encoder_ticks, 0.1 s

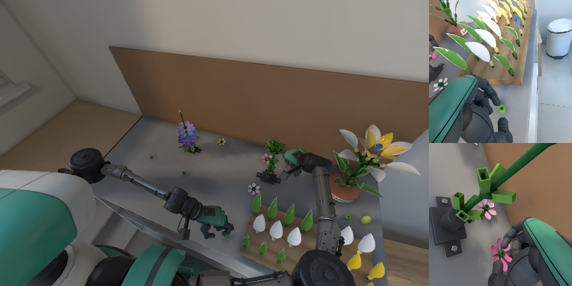R joints 92 78 -90 74 108 -45 -45, 583 -517 38, 9 -15 -98, 87 49 0, 11, tips 18 28 106, 18 65 108, 7 43 74, -10 40 66, -22 39 60. L joints 94 -2 -98 102 68 -45 47, 268 -262 36, -30 -10 -95, -36 93 1, 11, tips 18 -28 107, 18 -66 108, 7 -43 74, -10 -40 66, -21 -40 59. Torso joints 173. Base. Camera 101 -352 761, 61 20 -76, 19 -98 -10
3100,2933,1028,2890,3280,1536,1532,11,18,28,106,18,65,108,7,43,74,-10,40,66,-22,39,60,3115,2030,933,3212,2824,1531,2588,11,18,-28,107,18,-66,108,7,-43,74,-10,-40,66,-21,-40,59,173,0,0,2048

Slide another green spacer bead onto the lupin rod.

3100,2933,1028,2891,3280,1536,1533,11,18,28,106,18,65,108,7,43,74,-10,40,66,-22,39,60,3094,2021,939,3205,2816,1526,2572,11,17,-28,107,17,-65,108,7,-43,74,-10,-40,66,-21,-40,59,173,0,0,2048
